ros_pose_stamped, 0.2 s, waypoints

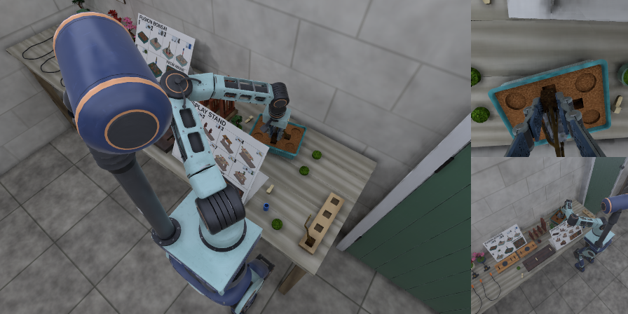R 521 87 114, 20 4 -98, -19 98 0, 25. Base. Camera -183 -208 1026, 46 33 -82, 58 -82 -1
pose: {position: {x: 0.5209, y: 0.0869, z: 0.1136}, orientation: {x: -0.097, y: 0.990, z: 0.010, w: 0.102}}
gripper: {position: 0.0249}
base: {forward: 0.0000, left: 0.0000, turn_left: 0.000}

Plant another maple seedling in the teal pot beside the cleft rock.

pose: {position: {x: 0.5218, y: 0.0889, z: 0.1086}, orientation: {x: -0.098, y: 0.990, z: 0.007, w: 0.098}}
gripper: {position: 0.0011}
